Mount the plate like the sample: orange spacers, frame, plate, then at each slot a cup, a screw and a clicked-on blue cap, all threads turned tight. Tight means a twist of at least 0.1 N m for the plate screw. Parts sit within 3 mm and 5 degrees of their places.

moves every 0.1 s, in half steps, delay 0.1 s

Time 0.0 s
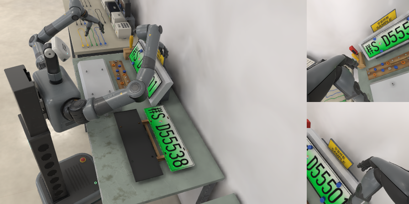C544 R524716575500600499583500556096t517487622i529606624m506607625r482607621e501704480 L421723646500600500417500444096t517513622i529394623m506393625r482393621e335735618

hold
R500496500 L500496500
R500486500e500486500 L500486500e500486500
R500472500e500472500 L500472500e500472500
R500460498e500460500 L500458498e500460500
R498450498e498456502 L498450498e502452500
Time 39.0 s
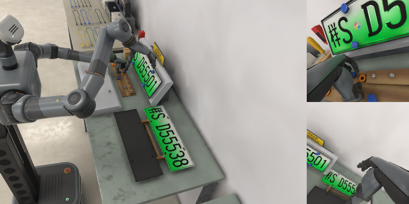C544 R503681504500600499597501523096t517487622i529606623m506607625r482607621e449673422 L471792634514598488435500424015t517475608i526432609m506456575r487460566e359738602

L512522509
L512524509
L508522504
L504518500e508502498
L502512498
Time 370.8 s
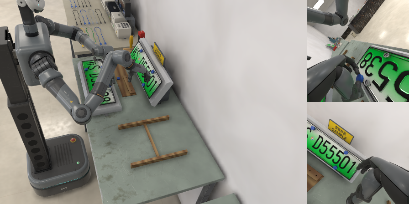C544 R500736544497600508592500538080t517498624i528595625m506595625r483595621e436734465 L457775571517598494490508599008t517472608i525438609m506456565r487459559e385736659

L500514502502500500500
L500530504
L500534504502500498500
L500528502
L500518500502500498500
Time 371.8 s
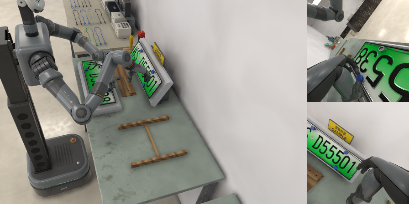C544 R500736544497600508592500538080t517498624i528595625m506595625r483595621e436734465 L457783572518598496490506599007t517472607i525438609m506456565r487459559e384739658

hold
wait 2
Lt501498499i500502499
Lt501500500i500501500
Lt500501500i500499500
Lt500502500i500498500
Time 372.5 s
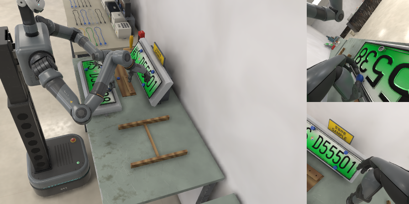C544 R500736544497600508592500538080t517498624i528595625m506595625r483595621e436734465 L457783572518598497490505599007t517471607i525438609m506456565r487459559e384739658

Lt499503500i500497500
Lt500502500
Li500498500m500500504r500501504
Lt501500500m500500506r500501505
L500494500i500499500m500500506r500501506
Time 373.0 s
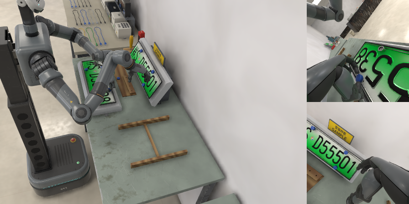C544 R500736544497600508592500538080t517498624i528595625m506595625r483595621e436734465 L457784572518598497490505599012t516474607i526435609m506456565r487459559e384739658

L500484500m500500505r500500504
L500480500500500506500t500495500i499505500m500500504r500500503
L502488500499500514500
L504496500501500518500
L502498500501500520500t500498500i499505500
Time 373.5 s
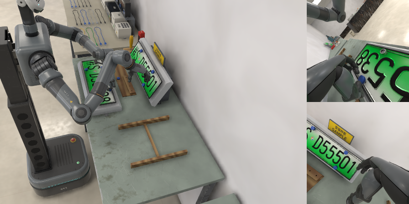C544 R500736544497600508592500538080t517498624i528595625m506595625r483595621e436734465 L457781572514599496489505599007t517471607i525438609m506457574r487460566e385737658

L502498500499502518500i499505500
L502498500499502512500t500499500
L500498500500500508500t500498500
Lt500496500i500501500
Lt500496500
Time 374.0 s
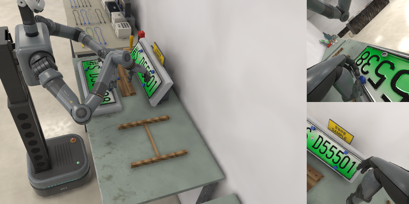C544 R500736544497600508592500538080t517498624i528595625m506595625r483595621e436734465 L457780572500600496490504599002t517469607i525444609m506457575r487460566e390736655

Lt500500499
Lt501498499i500503499m500500499r500500499
Lt500499500i500500501m500499500r500500501
Li500501499r500500501
Lt500496499i500503498m500500499r500500499
Lt500498500i500499500m500500501r500499500
L500506500m500500501r500499500
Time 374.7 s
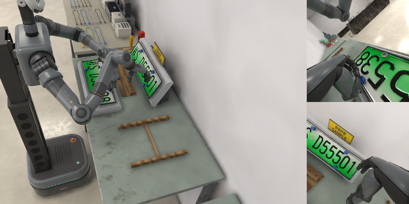C544 R500736544497600508592500538080t517498624i528595625m506595625r483595621e436734465 L457780572499600496489504599000t518463607i525447607m506456574r487460566e390736655

L500514500m500500501r500500501
L500520498
L500520500
L500520500
L500526500t499502502
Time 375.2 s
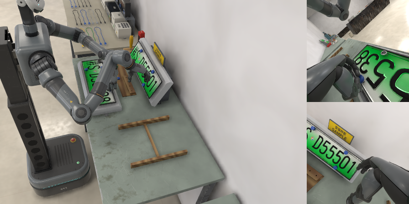C544 R500736544497600508592499538080t517498624i528595625m506595625r483595621e436734465 L457783572500600495489504599000t518461606i525445608m506456575r487460567e390737655

L500532502
L498536502t500500501i500501500m500500499r500500499
L498538502t500497501i500503500m500500497r500500497
L498536502502500502500t501496501i500504499
Lm500500497r500500497
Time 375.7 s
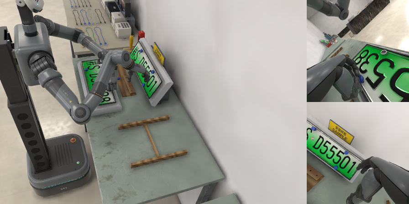C544 R499736544497600508592499538080t517498624i528595625m506595625r483595621e435734465 L457784571501600495489505599000t518461603i525446606m506456573r487460565e390737654

Lt500497502m500500497r500500497
Lm500500497r500500497
hold
Lm500500497r500500497
hold
hold
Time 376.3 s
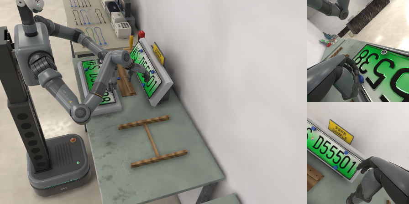C544 R499736544497600508592499538080t517498624i528595625m506595625r483595621e436734465 L457784571501600496489504599000t518459602i525446605m506456569r487460561e390737654

L498522504t500500502i500502501m500500499
L498512506t500504504i500498502m500500503r500500503
L500498506t499509505i500494504m500500506r500501506
L500486506t499510505i500492504m500500507
L498480504t499510504i501493503m500500505r500500505
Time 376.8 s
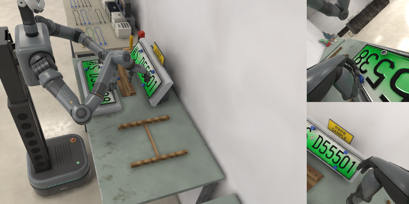C544 R500736543497600508592500538080t517498624i528595625m506595625r483595621e436734465 L457784571499600496489504599000t518460604i525445606m506456570r487460562e390737654

L498482502
L500490500t500501500i500499500
hold
Li500501500
hold
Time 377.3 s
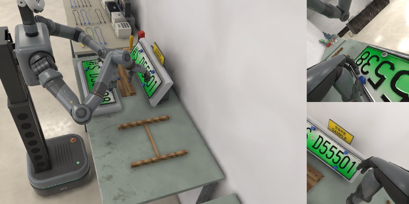C544 R500736544497600508592500538080t517498624i528595625m506595625r483595621e436734465 L457780572500600496489504599005t517469607i525438609m506456575r487460567e390736655

hold
L503498516500502500500t500503500i500497500
L506498534500504500500t500508501i501492500
L513498559500506500500
L517500579500508500500t500504500
L521500589500508500500
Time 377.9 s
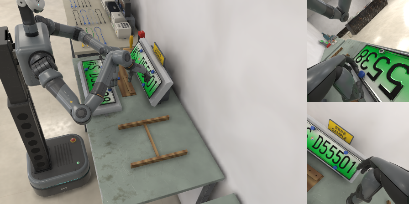C544 R500736544497600508592500538080t517498624i528595625m506595625r483595621e436734465 L458780577500600496491504600012t517473608i526434609m506456575r487460567e388734658

L520502593500510500500
L520502595500510500500
L520502595502510500500
L521512591502510502500e504482508
L519526583502508502500
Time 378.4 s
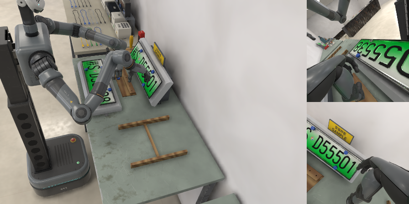C544 R500736544497600508592500538080t517498624i528595625m506595625r483595621e436734465 L463780602500600496500504600015t517475608i526431609m506456575r487460567e386731662

L515544557502506500500
L508550529
L503542512
L502528502500500500500
L500514500
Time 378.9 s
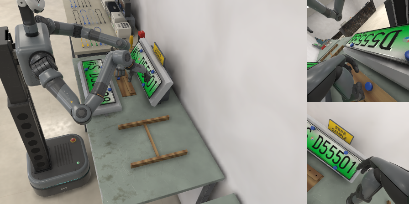C544 R500736544497600508592500538080t517498624i528595625m506595625r483595621e436734465 L467790617499600496506504600015t517476608i526431609m506456575r487460567e387732661

hold
hold
hold
hold
L495512510
L493524520
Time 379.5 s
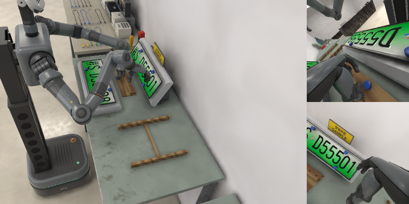C544 R500736544497600508592500538080t517498624i528595625m506595625r483595621e436734465 L467792617499600496506504600015t517476608i526431609m506456575r487460567e388732660

L493526520
L495522512
L498518504
L500514500
L500508500
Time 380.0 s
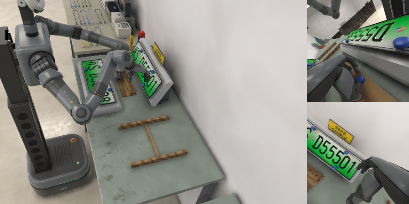C544 R500736544497600508592500538080t517498624i528595625m506595625r483595621e436734465 L466798621499600496506504600015t517476608i526431609m506456575r487460567e386734660

L500504500
hold
Lt500495500i499506500
Li499511500
Li500505500
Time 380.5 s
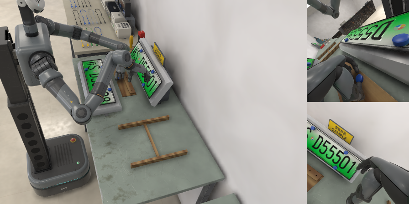C544 R500736544497600508592500538080t517498624i528595625m506595625r483595621e436734465 L466799621499600496506504600015t517475608i526431609m506456575r487460567e386735659

Li500505499
Lt500501499i500502498r500500499
Lt501499499i500504498m500500497r500500497
hold
Lt501496499i500504499m500500497r500500497
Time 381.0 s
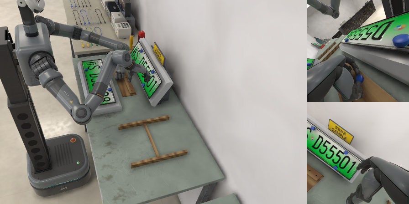C544 R500736544497600508592500538080t517498624i528595625m506595625r483595621e436734465 L466799621499600496506504600008t517473607i525439609m506456574r487460566e386734659

Lm500500497r500500497
Lm500500497r500500497
Lm500500497r500500497
L500496500
L500486500m500500497r500499498
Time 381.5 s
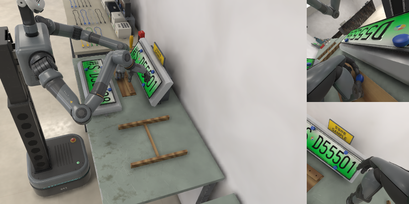C544 R500736544497600508592500538080t517498624i528595625m506595625r483595621e436734465 L466799621499600496506504600008t517472608i525439609m506456569r487460561e386734659

L500474500
L498462500
L496444498m500499498r500499499e495476518
L496426500e495468522
L489420483
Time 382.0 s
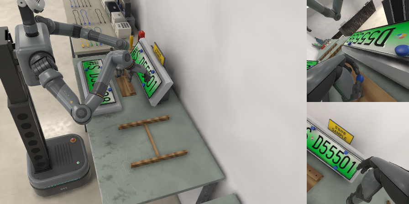C544 R500736544497600508592500538080t517498624i528595625m506595625r483595621e436734465 L466792621499600496506504600008t517472608i525439610m506456566r487459559e385731662

L473430454
L456450429
L447476415
L443494406
L442500404
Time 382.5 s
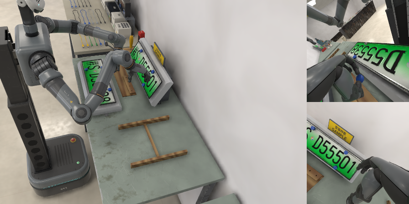C544 R500736544497600508592500538080t517498624i528595625m506595625r483595621e436734465 L457775607499600497506503600008t517472608i525439610m506455565r487458558e381728667

L442500404e494512498
L443500406e500510494
L443500406498500500500
L442500404
L445500411
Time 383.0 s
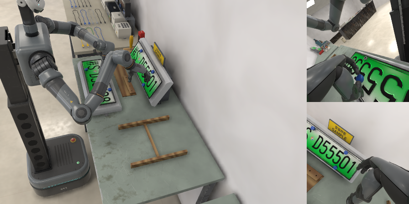C544 R500736544497600508592500538080t517498624i528595625m506595625r483595621e436734465 L442775582499600497506503600008t517472608i525439610m506455565r487458558e380732665

L453498421
L462498440
L474500458
L487500479
L494500492
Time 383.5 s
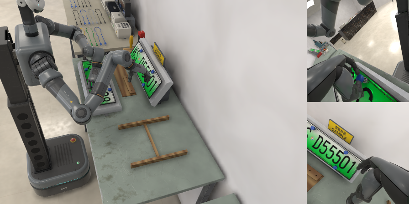C544 R500736544497600508592500538080t517498624i528595625m506595625r483595621e436734465 L431775564499600497505503600008t517472608i525439610m506455565r487458558e383737660

hold
hold
hold
hold
L502514502498500502500
L502530504
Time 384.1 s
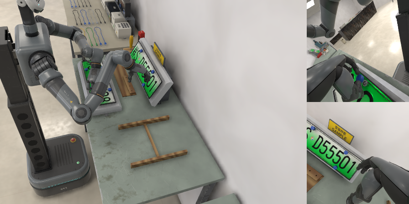C544 R500736544497600508592500538080t517498624i528595625m506595625r483595621e436734465 L430775562499600496505504600008t517472608i525439610m506455565r487458558e384737660

L502532504
L502528502
L500520500
L500512498
L502508498
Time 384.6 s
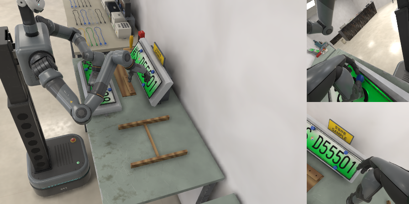C544 R500736544497600508592500538080t517498624i528595625m506595625r483595621e436734465 L430783562498600496505505600008t517472608i525439610m506455565r487458558e382739659

L500508500
L500504500
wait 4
Lt500499499i500502499
Lt499500500i500501500
Lt500501500i500499500
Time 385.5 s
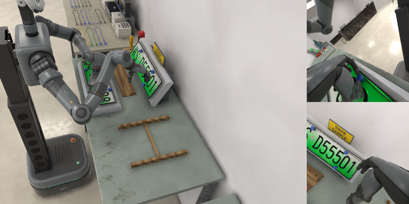C544 R500736544497600508592500538080t517498624i528595625m506595625r483595621e436734465 L430784562498600496505504600008t517472608i525439610m506455565r487458558e382740659

Lt500502500i500498500
Lt500503500i500497500
Lt500503500i500497500
Lt500501500i500496500m500501503r500501502
Lt500499500m500501505r500501505
